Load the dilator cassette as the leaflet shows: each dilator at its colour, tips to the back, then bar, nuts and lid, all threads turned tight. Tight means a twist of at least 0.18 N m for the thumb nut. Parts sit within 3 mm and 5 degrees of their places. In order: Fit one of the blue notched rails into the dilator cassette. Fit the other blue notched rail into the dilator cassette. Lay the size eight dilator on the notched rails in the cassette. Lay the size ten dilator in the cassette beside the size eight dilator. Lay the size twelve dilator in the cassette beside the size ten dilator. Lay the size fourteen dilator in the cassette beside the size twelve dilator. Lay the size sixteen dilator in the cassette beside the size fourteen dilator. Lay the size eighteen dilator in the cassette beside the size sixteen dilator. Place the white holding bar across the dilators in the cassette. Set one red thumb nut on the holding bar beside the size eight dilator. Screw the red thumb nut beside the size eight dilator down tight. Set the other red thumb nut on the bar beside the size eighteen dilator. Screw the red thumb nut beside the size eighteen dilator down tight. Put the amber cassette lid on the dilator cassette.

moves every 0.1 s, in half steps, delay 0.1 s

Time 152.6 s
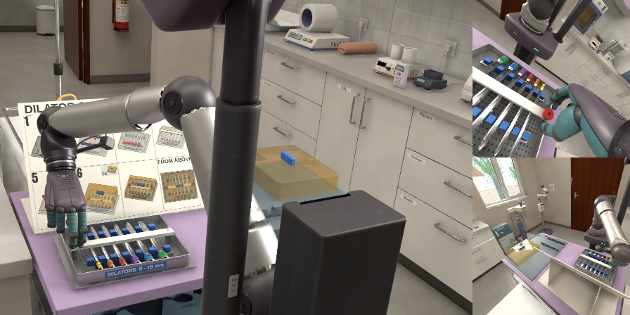C521 R428654518499600500548500412035t514522624i523571625m506572626r490540566l479539560e484573500

hold
hold
hold
Rt501504500i500495500m500495500
Rt501505500m500494500
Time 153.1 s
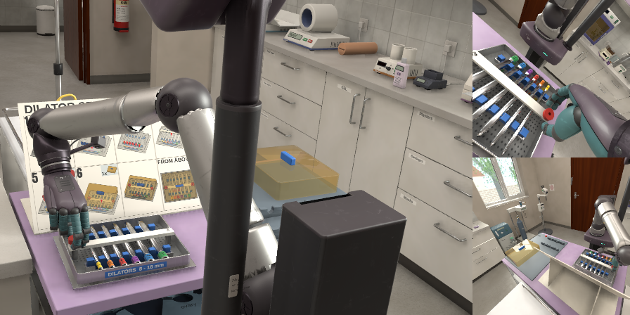C521 R429654518500600500554500416034t514522624i523571625m506572626r490540566l479539560e483574500

Ri500495500m500494500
Rt500504500i500495500m500494500
Rt500503500i500495500m500494500
Rt500504500i500495500m500497499
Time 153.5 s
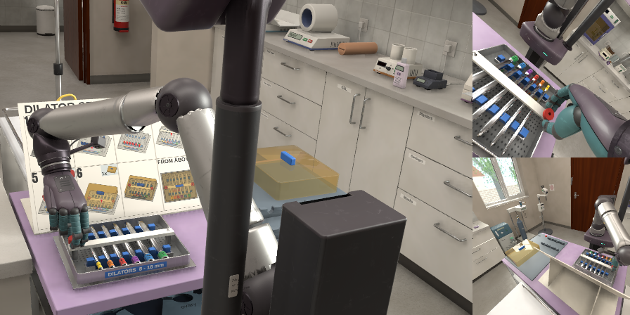C521 R429654518500600500554500416023t515527624i523565625m506565626r490540566l479539560e483574500

Rt500502500i500499500
Rt500506499i499497499m500497498r500500499l500500498
Rt501510497i499495498m500494498r500500497l500500497
Rt501511497l501500497
Rt500510497i500494498m500493498r500500497l501500497
